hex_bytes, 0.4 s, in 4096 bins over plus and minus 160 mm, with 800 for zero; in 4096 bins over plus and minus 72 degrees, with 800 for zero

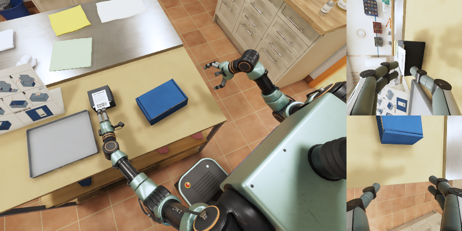R 222 741 559, -42 86 29, -40 -46 79, 103, tips 0 -61 146, 12 60 147, -12 59 147. L -351 816 377, -37 24 90, 9 97 -22, 24, tips 0 21 145, 12 -20 147, -12 -20 146. Base. Camera 1780, 2 91 41, 100 -2 0

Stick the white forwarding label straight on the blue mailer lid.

7FE8018018008008002E28008008008008008008008008007F77EA9637F77F080ACFE800800800800800800800800800800800800
